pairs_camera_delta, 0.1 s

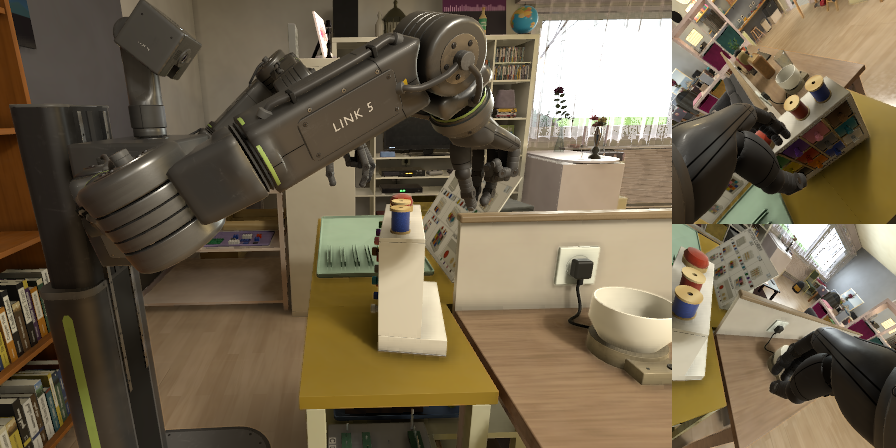R 176 -32 499, 12 92 36, 72 -33 60, 6, tips 12 30 105, 20 48 105, 5 48 105, -8 34 56, -17 33 50. L 23 -84 762, 1 97 26, -99 -3 17, 45, tips 12 -10 104, 20 -68 105, 5 -68 105, -8 -34 55, -18 -33 50. Base. Camera 1200, -2 -96 -27

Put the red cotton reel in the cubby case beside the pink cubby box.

done
